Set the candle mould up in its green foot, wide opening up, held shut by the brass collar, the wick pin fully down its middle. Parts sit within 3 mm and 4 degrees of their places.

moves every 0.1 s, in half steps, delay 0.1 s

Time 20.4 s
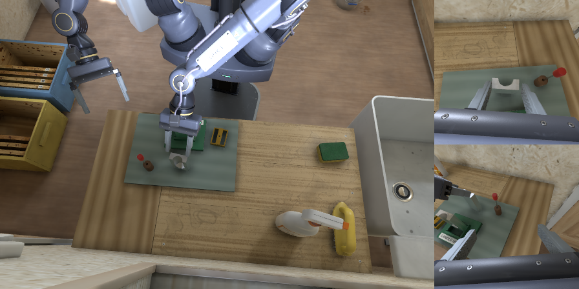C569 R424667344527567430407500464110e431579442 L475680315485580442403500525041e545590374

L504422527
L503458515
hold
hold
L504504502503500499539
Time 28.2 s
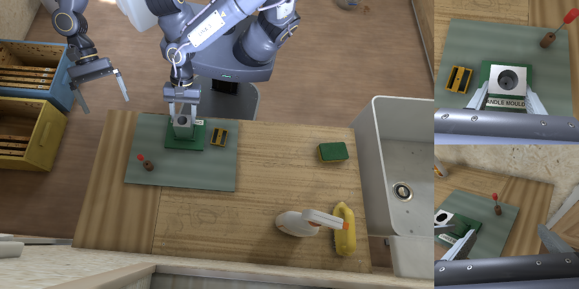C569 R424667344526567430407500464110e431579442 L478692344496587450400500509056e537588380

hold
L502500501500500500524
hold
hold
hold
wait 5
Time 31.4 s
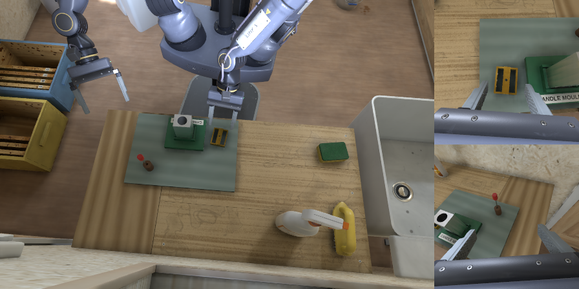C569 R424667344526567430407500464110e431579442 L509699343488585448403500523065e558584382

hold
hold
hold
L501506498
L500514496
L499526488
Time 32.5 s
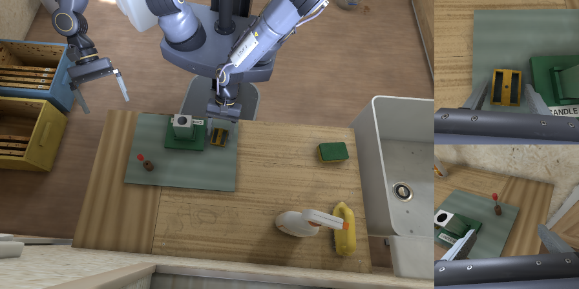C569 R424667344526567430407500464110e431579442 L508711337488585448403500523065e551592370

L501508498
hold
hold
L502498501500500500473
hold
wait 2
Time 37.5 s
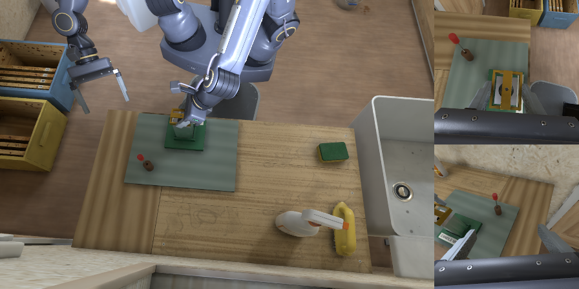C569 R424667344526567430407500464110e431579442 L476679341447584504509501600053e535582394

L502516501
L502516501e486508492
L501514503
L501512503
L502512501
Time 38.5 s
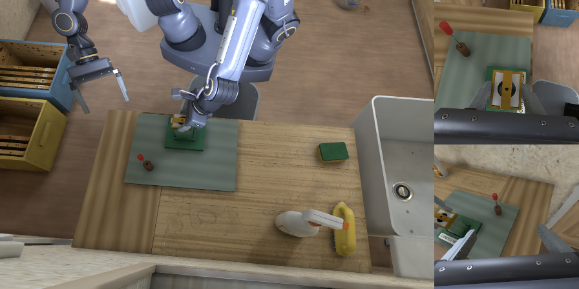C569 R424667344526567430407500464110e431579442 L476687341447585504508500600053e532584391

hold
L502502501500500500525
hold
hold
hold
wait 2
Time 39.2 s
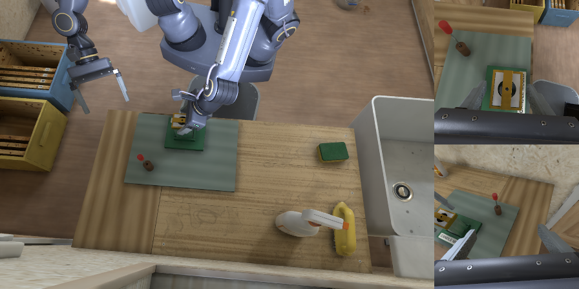C569 R424668344526567431407500464110e431579442 L476687341447585504508500600078e532584391

hold
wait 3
R491498504500502500500 L504490502
R480498507500506500500 L509482500
R469498511500508500500 L516466500
R464498512500510500500 L520454497500498500500
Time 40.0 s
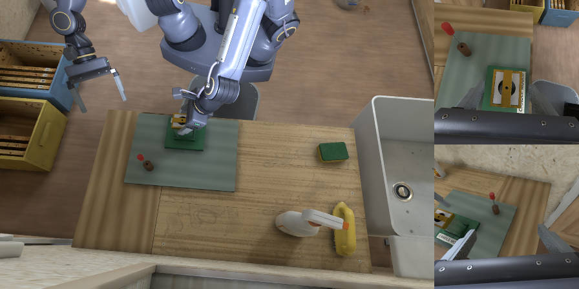C569 R420667345524567430405500468110e431579442 L478683341447585504508500600078e534583393

R467498511500510500500 L512450491499490502500
R474498511499508502500 L500452484498482504481
R485498506 L479464472495470504500
R496498503500502500500 L459476462493458508464
L447486455492448511500
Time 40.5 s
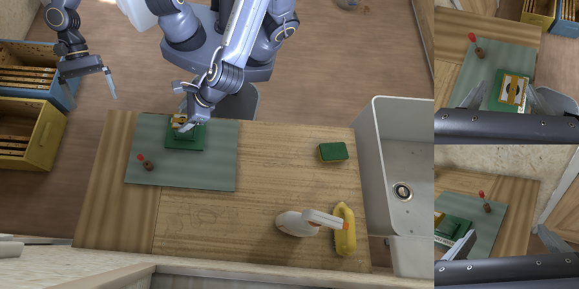C569 R414667347520567428404500473110e431579443 L475673335445583490486503599056e535580399

L443490453491446513500
L440490452490446518500
L440490452491448520500
L443494451492452523500
L447502455491458520500
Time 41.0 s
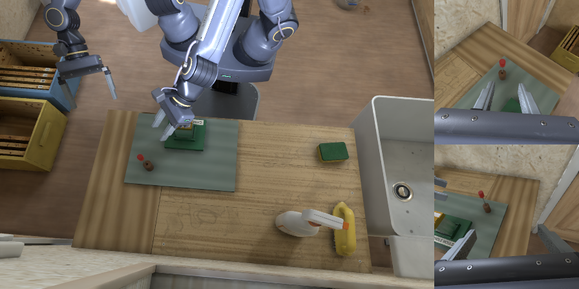C569 R414667347520567428404500473110e431579443 L459671322445572458442503582042e523584402

L456514460493468517500
L463524468496480512500
L478524477499490506500
L488518489
L496508498
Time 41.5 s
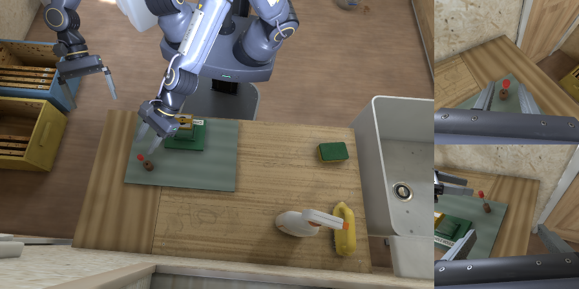C569 R414667347520567428404500473110e431579443 L450676314447566447429499570042e517589395

hold
hold
hold
L499504497
L497510494
L491520488
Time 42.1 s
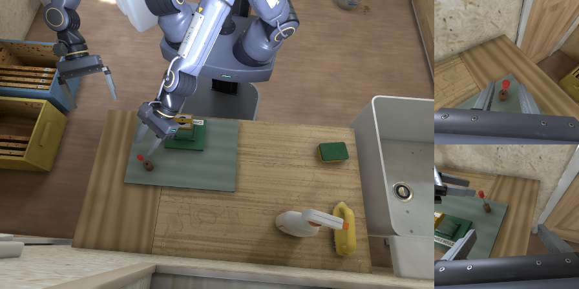C569 R414667347520567428404500473110e431579443 L449678314447566447429499570042e518590393

L485528485
L483534482498498499500
L484532482e473528479
L487522486e463524501
L490510493
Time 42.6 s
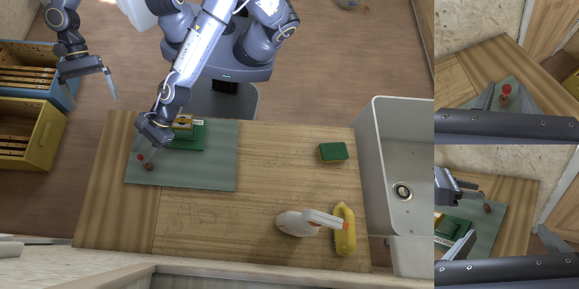C569 R414667347520567428404500473110e431579443 L445686309448566446428500570042e513596387

L497504496
L503502499
hold
L504498502499500502467
hold
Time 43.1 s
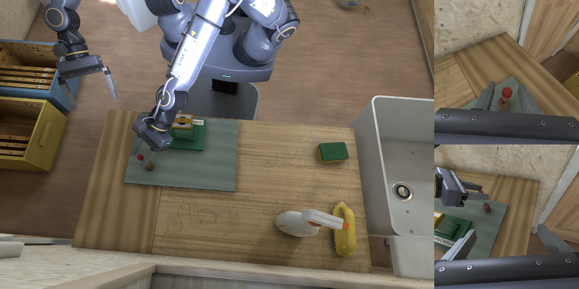C569 R414667347520567428404500473110e431579443 L444687308448566446428500570042e511597388

hold
L502498501500500500500
hold
hold
hold
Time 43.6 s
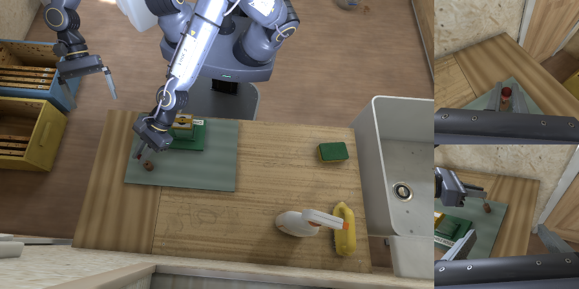C569 R414667347520567428404500473110e431579443 L444687308447566446428500570016e511597388

hold
L503492504
L503482504
L502462501
L502444501
L501428503
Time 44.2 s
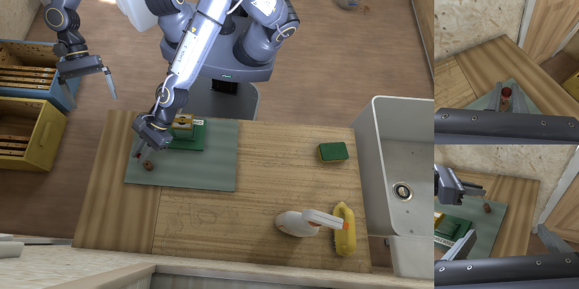C569 R414667347520567428404500473110e431579443 L444681308447565446429500570016e509595394

L504420502
L504416500
L504418502
L512426511
L524436522
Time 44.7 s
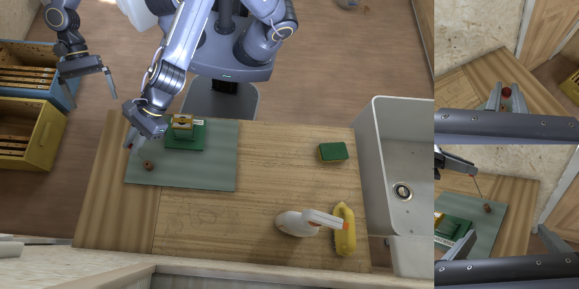C569 R414667347520567428404500473110e431579443 L445661309447566446429500570016e507592408

L542452541
L558468556
L571480570499498502500
L579488577
L579494577
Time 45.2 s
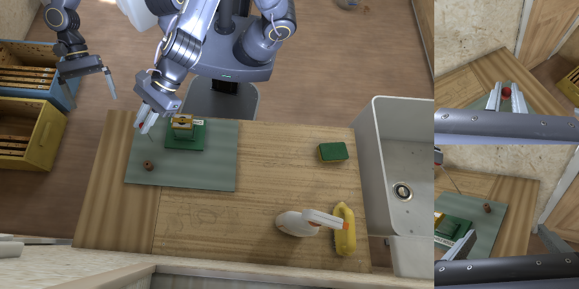C569 R414667347520567428404500473110e431579443 L458651322447565445428500569016e523581421

L575496575
L564500562500500500500
L549506547
L531510531500498500500
L516508516
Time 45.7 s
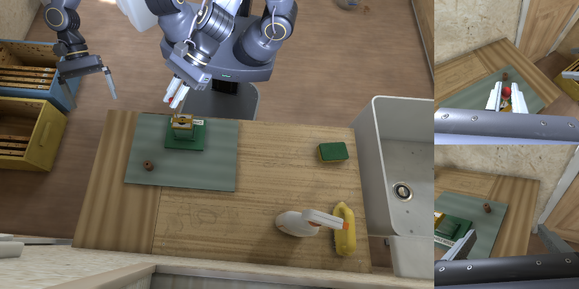C569 R414667347520567428404500473110e431579443 L474651338447564445428499569016e540576431

L506504506
hold
hold
hold
L504502502
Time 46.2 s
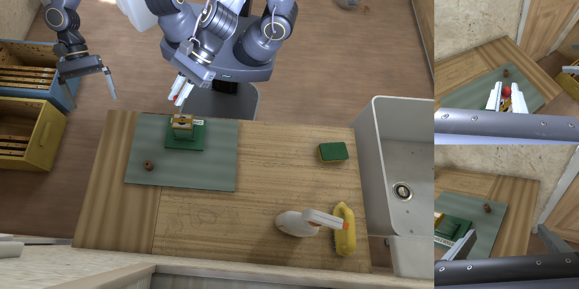C569 R414667347520567428404500473110e431579443 L475652339447565445427500569016e540576431

L504506502
L502512501
L502516501501502503500
L502518501
L504520502
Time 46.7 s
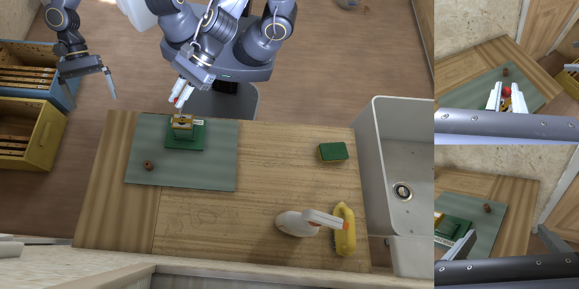C569 R414667347520567428404500473110e431579443 L475656339446564445428499569016e543575425

L503528504
L503534504
L504538502
L504540500501500498500e533506422
L502540501500500500500e519512431
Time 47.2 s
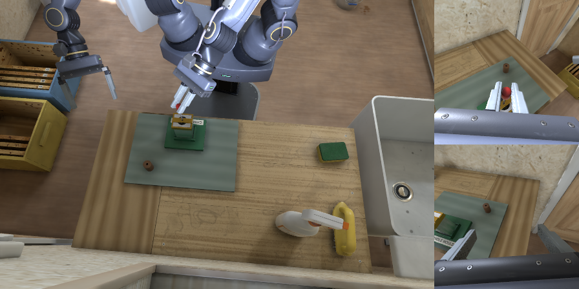C569 R414667347520567428404500473110e431579443 L476665339447565445428499569016e552575408

L500548504e511516424
L501550503e505520428
L501548503
L501542503
L501530503
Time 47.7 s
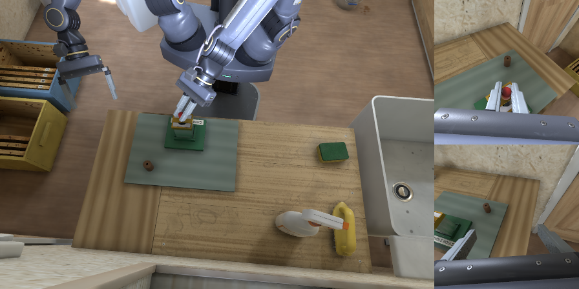C569 R414667347520567428404500473110e431579443 L476678339447564445428499569016e552579392

L501520503
L501512503
L501506503
hold
hold
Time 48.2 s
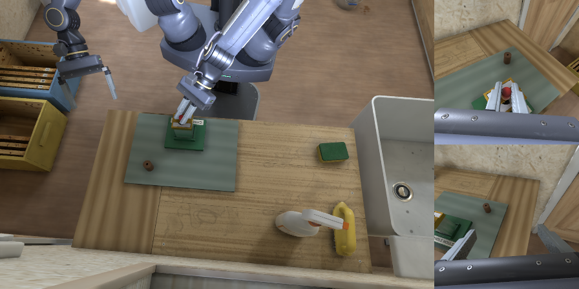C569 R414667347520567428404500473110e431579443 L475681339447564445428499569016e551581388

L502500501500500500526
hold
hold
hold
hold
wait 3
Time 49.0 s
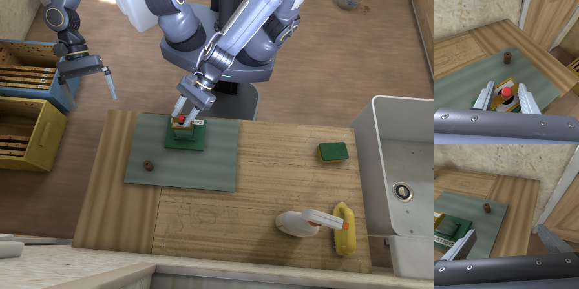C569 R414667347520567428404500473110e431579443 L475681339447564445428499569042e551581388

L503496504
L508492507
L514482512
L519470519
L525458529
L538452539
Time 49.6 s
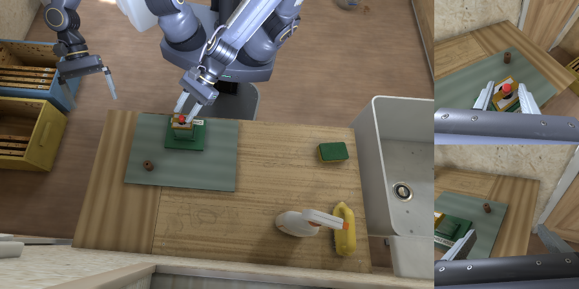C569 R414667347520567428404500473110e431579443 L479676343447564445428499569042e556578396

L549450549
L556452556
L561456560
L561464560
L549474549
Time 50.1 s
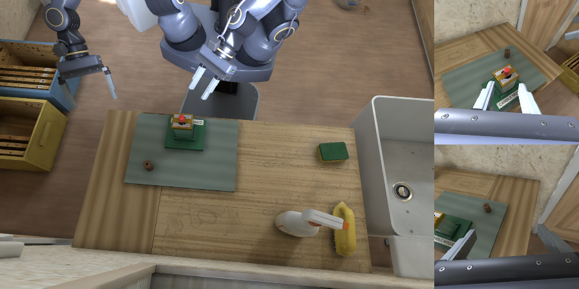C569 R414667347520567428404500473110e431579443 L493664357446564445428499569042e581577413

L534484534
L519492519
L509496509
hold
hold
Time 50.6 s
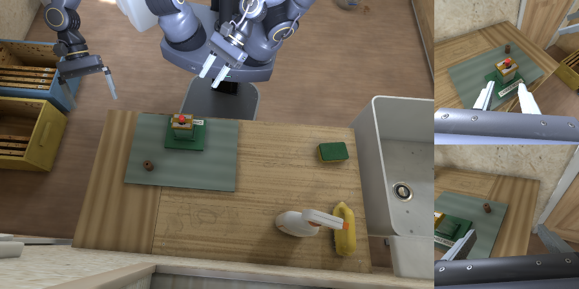C569 R414667347520567428404500473110e431579443 L498661362446564445428499569042e591581416

hold
hold
hold
hold
hold
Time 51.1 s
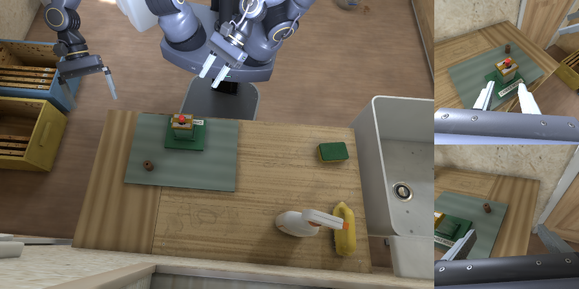C569 R414667347520567428404500473110e431579443 L498661362447564445428499569042e591581416

hold
hold
hold
hold
hold
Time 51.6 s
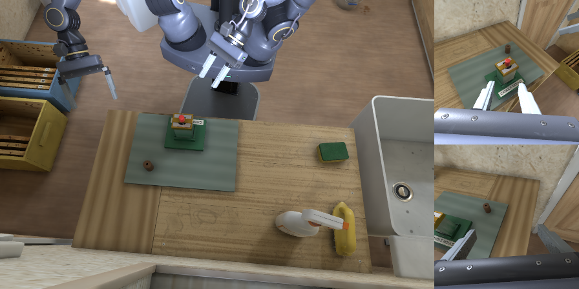C569 R414667347520567428404500473110e431579443 L498661362447564445428499569042e591581416

done
